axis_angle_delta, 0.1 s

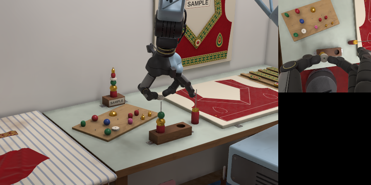R 750 -140 161, 28 -16 -95, -26 -96 9, 18, tips 0 -23 158, 30 107 170, 0 18 160, -30 107 170. Camera -307 873 696, 71 -62 -34, -66 -76 0

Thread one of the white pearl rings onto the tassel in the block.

position: -0.6 0.2 -0.2; rotation: 0.42 0.83 0.37 0.1; gripper: 0.3; thumb: 0.0 0.3 -0.1; index: 0.0 0.0 0.0; middle: 0.0 -0.4 -0.2; ring: 0.0 0.0 0.0
